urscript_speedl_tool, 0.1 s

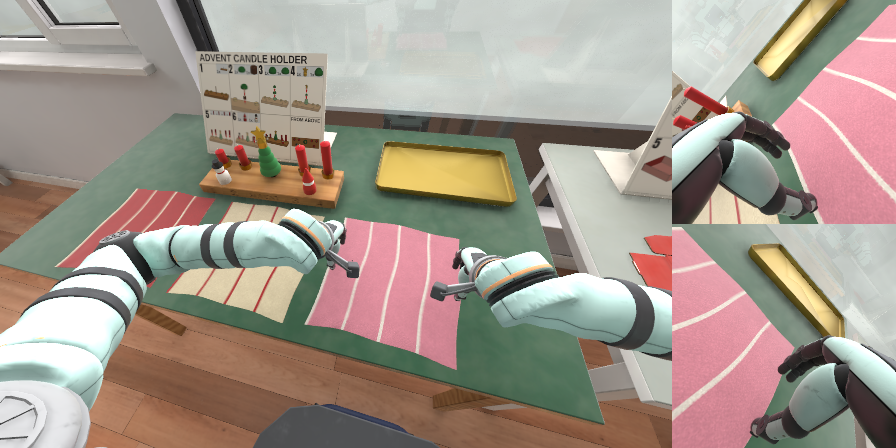R 207 455 214, -1 100 0, 29 0 96, 52, tips 13 7 105, 18 72 106, 3 72 105. L -28 457 287, 2 100 0, -27 1 -96, 52, tips 13 -7 105, 18 -71 105, 3 -72 105. Base. Head 15 38. Camera 503, -5 78 62, 100 6 0

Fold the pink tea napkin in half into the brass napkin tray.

speedl(in_tool([0.019, -0.012, 0.015, 0.00, 0.00, 0.00]), a=5) # right
rq_move(89) # right
set_thumb([0.000, 0.000, 0.000]) # right
set_index([0.000, 0.000, 0.000]) # right
set_middle([0.000, 0.000, 0.000]) # right
speedl(in_tool([0.021, 0.012, 0.011, -0.03, -0.05, 0.08]), a=5) # left
rq_move(89) # left
set_thumb([0.000, 0.000, 0.000]) # left
set_index([0.000, 0.000, 0.000]) # left
set_middle([0.000, 0.000, 0.000]) # left
set_base([0.000, 0.000, 0.00])
set_head([0.00, 0.00])
